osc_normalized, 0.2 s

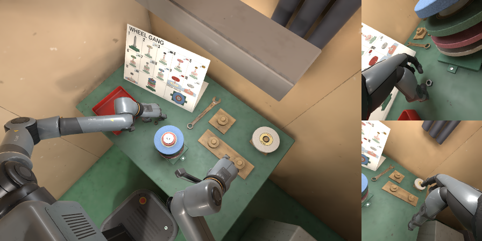R 494 -99 311, 1 1 -100, 100 0 1, 71, tips 17 -13 122, 29 105 124, 6 44 75, -13 40 66. L 509 282 43, 0 1 -100, -89 45 1, 17, tips 18 -23 108, 26 -68 109, 6 -43 70, -13 -42 61. Base. Camera 352 -91 1076, 22 26 -94, 72 -69 -2

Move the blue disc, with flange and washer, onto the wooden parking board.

[0.000, 0.000, 0.000, 0.000, 0.000, 0.000, -0.48, 0.000, 0.000, 0.000, 0.000, 0.000, 0.000, 0.000, 0.000, 0.000, 0.000, 0.000, 0.000, 0.002, -0.004, 0.007, 0.000, 0.000, 0.000, 0.64, 0.000, 0.000, 0.000, 0.000, 0.000, 0.000, 0.000, 0.000, 0.016, 0.001, 0.007, 0.028, 0.000, 0.000, 0.000]
